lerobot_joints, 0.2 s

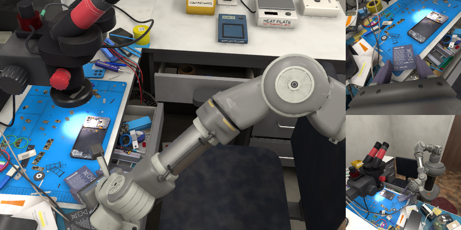R joints -11 71 46 82 56 -53 111, 643 379 30, 76 9 -64, 11 -99 -1, 62. Torso joints 42. Camera 159 519 727, 55 -45 -71, -63 -78 0
{"j1.pos": -11.4, "j2.pos": 71.4, "j3.pos": 46.5, "j4.pos": 82.1, "j5.pos": 56.2, "j6.pos": -52.5, "j7.pos": 110.9, "grip.pos": 66, "t1.pos": 42.5}

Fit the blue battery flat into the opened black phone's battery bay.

{"j1.pos": -15.0, "j2.pos": 73.6, "j3.pos": 46.3, "j4.pos": 77.5, "j5.pos": 60.4, "j6.pos": -59.3, "j7.pos": 113.6, "grip.pos": 80, "t1.pos": 42.5}
